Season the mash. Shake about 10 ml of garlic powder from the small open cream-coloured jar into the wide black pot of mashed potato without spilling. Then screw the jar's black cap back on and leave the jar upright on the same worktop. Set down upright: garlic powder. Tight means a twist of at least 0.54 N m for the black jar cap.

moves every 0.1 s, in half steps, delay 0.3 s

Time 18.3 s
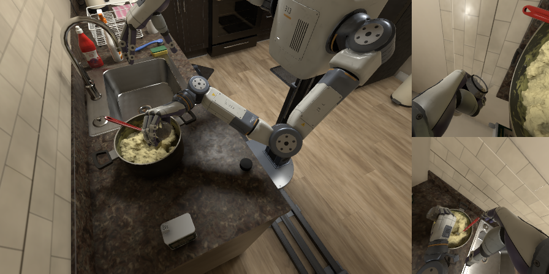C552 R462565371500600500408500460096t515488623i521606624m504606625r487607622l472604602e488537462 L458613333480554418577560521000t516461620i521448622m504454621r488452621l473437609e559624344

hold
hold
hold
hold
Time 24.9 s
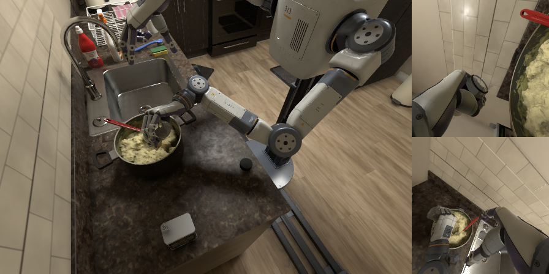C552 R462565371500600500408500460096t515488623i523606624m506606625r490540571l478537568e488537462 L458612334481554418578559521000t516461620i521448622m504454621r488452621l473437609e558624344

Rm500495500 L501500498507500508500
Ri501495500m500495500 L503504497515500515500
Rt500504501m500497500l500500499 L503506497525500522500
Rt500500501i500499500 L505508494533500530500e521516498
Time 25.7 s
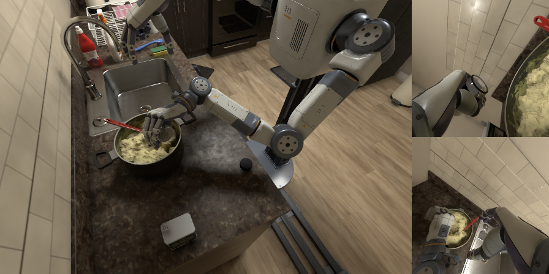C552 R462565371500600500408500460083t515499625i524596625m506597625r490540566l479539559e488537462 L458614333472563427568566531000t516461620i521448622m504454621r488452621l473437609e561626344

L507500494538500537500
L507496494538500537500e525518507
L509494495538500537500
L511492505539502535500
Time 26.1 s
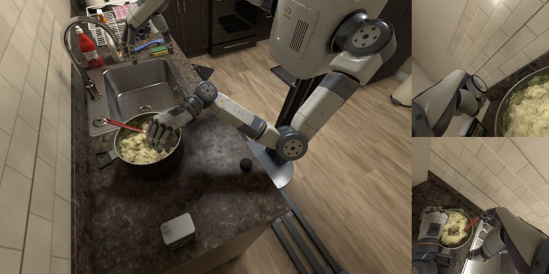C552 R462565371500600500408500460083t515498624i523596625m506597625r490540566l479539559e488537462 L459616333453571447549571551000t516461620i521448622m504454621r488452621l473437609e567632346

L515492520542504534500e527516499
L527488547541508531500e529516498
L538488576541512527500e536524514
R511502496500494500500 L545486601540518524500e536522514
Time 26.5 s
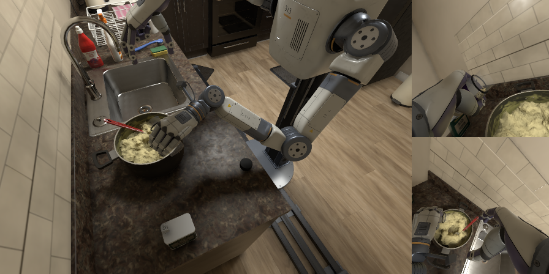C552 R462565371500600500408500460083t515498624i523596625m506597625r490540566l479539559e488537463 L459614333437569465533566568000t516461620i521448622m504454621r488452621l473437609e571635348

R526506492500486500500 L548484613537520521500e532520517
R552516477500478500500 L550486614535520520500e529518513
R580526463500474500500 L549488616536520518500e528518517
R604534452500470500500 L547486615536520518500e523514512
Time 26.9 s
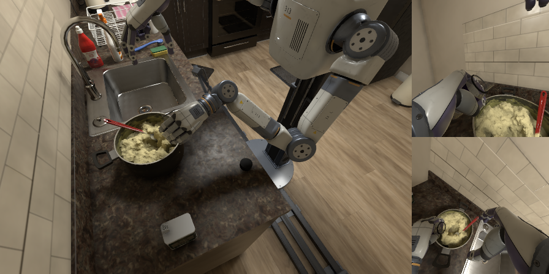C552 R463565371500600500409500459083t515498624i523596625m506597625r490540566l479539559e488537462 L466612348421561489527550582000t516461620i521448622m504454621r488452621l473437609e578639350

R618536447500468500500 L549486616536522518500e521512516
R625538446500464500500 L550488619535522520500e521514516
R625538446500462500500 L548490618537522521500e522514519
R622538447500460500500 L545508610536520518500e535518529
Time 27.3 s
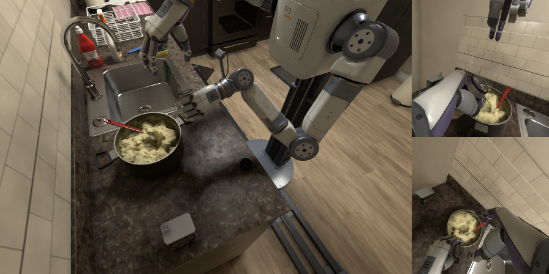C552 R480570364500600500419500442083t515498624i523596625m506597625r490540566l479539559e488539458 L476608375413547517534531589000t516461620i521448622m504454621r488452621l473437609e584643354

R621538445499460497500 L540532601534520517500e558524537
R620544446499460497500e527498449 L531562577527516514500e575522529
R617550449500458500500e534474454 L520586548519512511500e577516515
R601564455500458500500e528488458 L510602522512508508500e578512513
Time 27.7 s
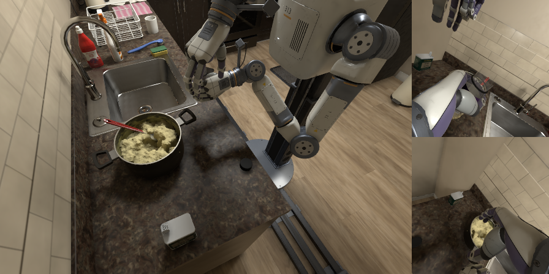C552 R502577354499600500434500425083t515498624i523596625m506597625r490540566l479539559e490542451 L485606396412530536542516589000t516461620i521448622m504454621r488452621l473437609e588646357

R583582462500458500500 L504606506506504505500e569508511
R555600474499460497500e495572472 L500606500505504502500e555504509
R531610485499460497500e487586485 L498606499505504502500e542502508
R511612494498462499500e481594498 L498586499e527502508
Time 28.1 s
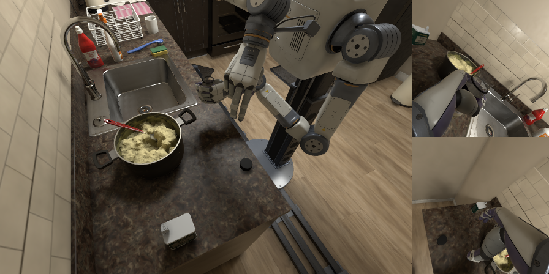C552 R527589343499600501462500408083t515498624i523596625m506597625r490540566l479539559e497542438 L489624408414516548549507587000t516461620i521448622m504454621r488452621l473437609e607650363

R503612499498464499500e482604505 L500560500e515500507
R502614501500468500500e487610510 L500532500e507500503
R500612500500470500500e496602509 L500518500
R498606499500474500500e501602512
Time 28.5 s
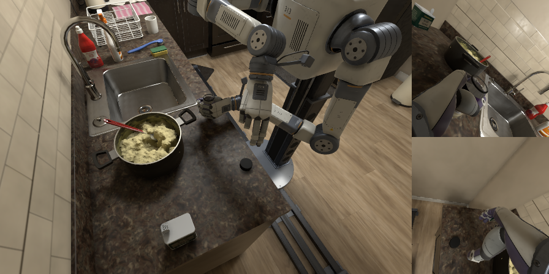C552 R533608340500600500485500401083t515498624i523596625m506596625r490540566l479539559e495555436 L489641408414513550551505586000t516461620i521448622m504454621r488452621l473437609e612650364

R497600501498476499500e506592511 L500504500
R499580502498484499500e507568508
R500550500
R500528500
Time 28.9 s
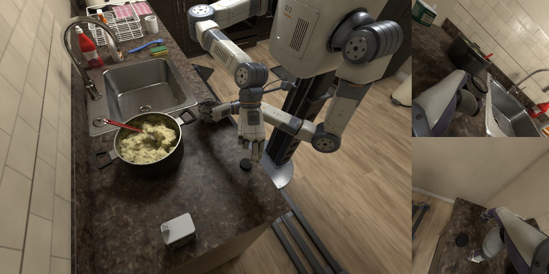C552 R534633340500600500509500400083t515498624i523596625m506596625r490540566l479539559e494581438 L489646408414513550551505586000t516461620i521448622m504454621r488452621l473437609e613650365

hold
hold
hold
hold
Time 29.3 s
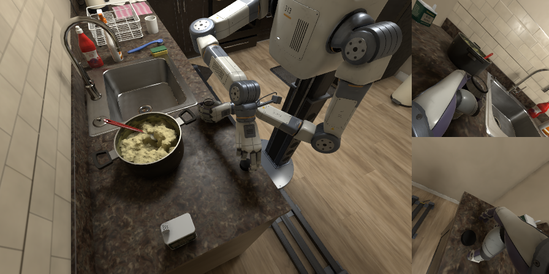C552 R534642340500600500514500401083t515498624i523596625m506596625r490540566l479539559e495586439 L489646408414513550551505586000t517461620i521448622m504455621r488452621l473437609e613650365

R497512501t500507500i500495500m500495500
R497524501e505526504
R495538502t500506500i500495500m500495500e510546507
R496544500t500506500i500495500m500495500e512546508
R497546501t500506500i500495500m500495500e512536503
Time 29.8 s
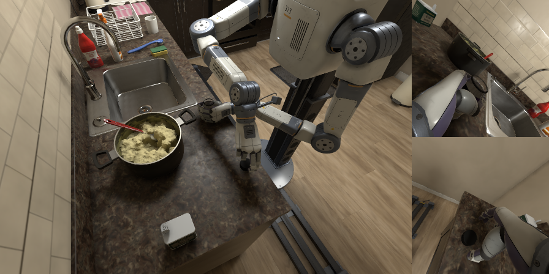C552 R534643340500600500514500401080t515499624i523595625m506595625r490540566l479539559e495586439 L489646408414513550551505586000t517461620i521448622m504455621r488452621l473437609e613650365

R500540500t500505500i500495500m500495500
R500530500t500505500i500495500m500495500
R500520500t500505500i500495500m500495500
R500510500i500495500m500495500
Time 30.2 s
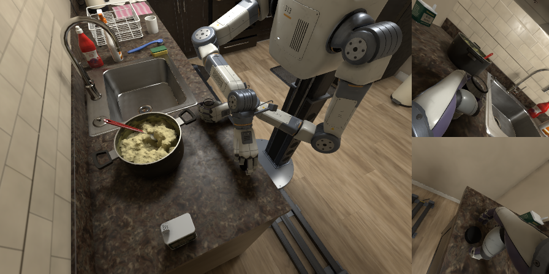C552 R533653341501600500514500401063t515509624i523587625m506587625r490540566l479539559e497595441 L489646408414514550551505586000t517461620i521448622m504455621r488452621l473437609e613650365

R500504500t500504500i500495500m500495500
Rt500504500i500495500m500495500
Rt500504500i500495500m500495500
Rt500503500i500495500m500495500
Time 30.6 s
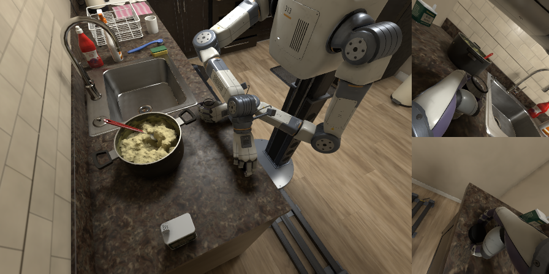C552 R533656341500600500514500401052t515514624i523581625m506581625r490540566l479539559e498597441 L489646408414514550551505586000t517461620i521448622m504455621r488452621l473437609e613650365

Rt500503500i500495500m500495500
Rt500499500i500495500m500495500
Ri500499500m500499500
Rt501515498i500494499m500494498r500500499l500500499
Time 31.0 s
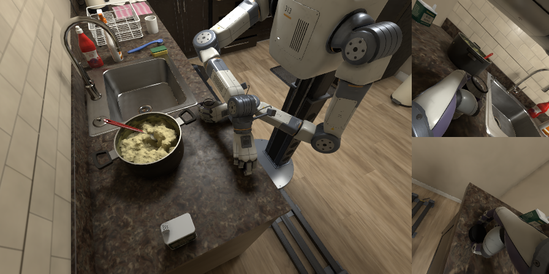C552 R533656341500600500514500401043t515518624i523575625m506576625r490540566l479539559e498597441 L489646408414514550551505586000t517461620i521448622m504455621r488452621l473437609e613650365

R498498499t502531493i499488497m500489496r500500497l501500497
R498486499500504500500t503539487i498482495m500483493
R500470500500506500500r500500497l501501497
R500440500500508500500t504538487i498480495m500480493r500500497
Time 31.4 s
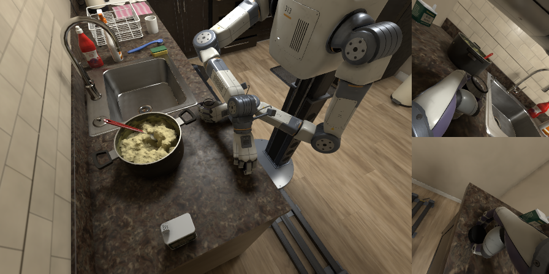C552 R533656341500600500514500401040t515517624i524573626m506573625r490540566l479539559e498597441 L489646408414513550551505586000t517461620i521448622m504455621r488452621l473437609e613650365

R500414500500510500500i498479494l500500498
R497392501502512501500m499480493r500500497l500500498
R498384505502512501500e484428493
R488388521500514500500t504538486r500501497l500501498e475426511
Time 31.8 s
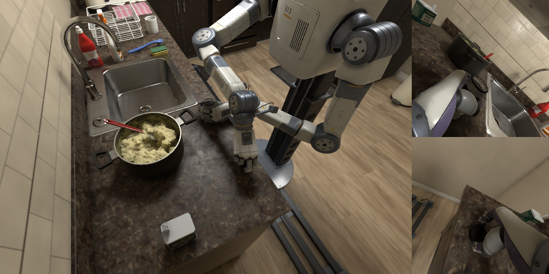C552 R533648341500600500509499400037t515520624i525572625m507573625r490540561l479540555e496591440 L489646408414513550551505586000t517461620i521448622m504455621r488452621l473437609e613650365

R476402544500514500500e470440533
R458430573500516500500
R447462595501514498500m500481493r500501499l500501498
R439488606501516498500
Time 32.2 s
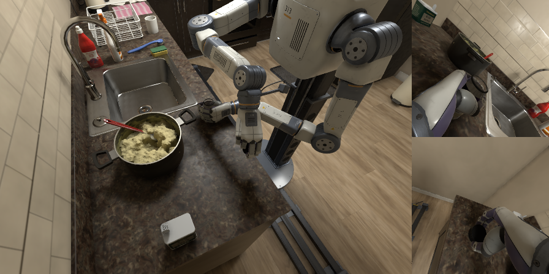C552 R532625343500600500500500400037t515520624i525572625m506572625r490540558l478540553e491578443 L489646408414513550551505586000t517461620i521448622m504455621r488452621l473437609e613650365

R438498610503514499500
R439502611502514501500i496480494r500501499 Lt501475489
R439502611502514501500
R439502613501514498500
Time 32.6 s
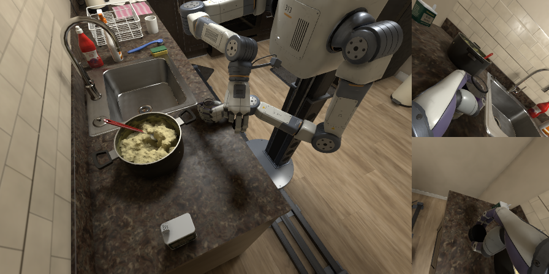C552 R523618359500600499491499400037t515520624i525572625m506572625r490541557l478541551e484575457 L489646408414514550551505586000t517461620i521448622m504455621r488452621l473437609e613649365

R438502610501514498500
R439504606503512499500
R446510596502512501500
R463524569502510501500
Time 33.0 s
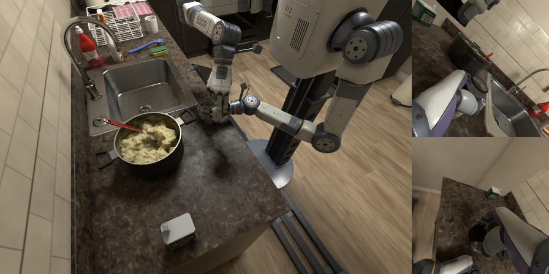C552 R511618382500600499481499402037t515520624i524572625m506572625r490542556l478541551e480575482 L489646408414514550551505586000t516461620i521448622m504455621r488452621l473437609e613649365

R481536538500508500500
R492534514
R497524503
R498512499
